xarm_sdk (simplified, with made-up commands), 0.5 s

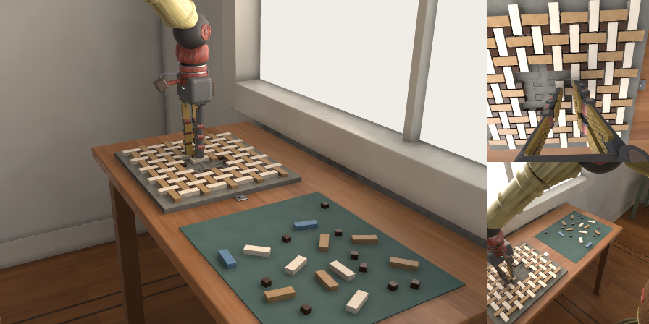R 761 123 39, 0 0 -100, 34 94 0, 21. Camera -22 -734 469, 69 62 -38, 67 -74 0
arm.set_servo_cartesian([761.3, 123.3, 39.0, -180.0, 0.0, 160.4])
arm.set_gripper_position(132)

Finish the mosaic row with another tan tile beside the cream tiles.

arm.set_servo_cartesian([755.9, 103.2, 59.7, -180.2, 0.1, 163.2])
arm.set_gripper_position(158)
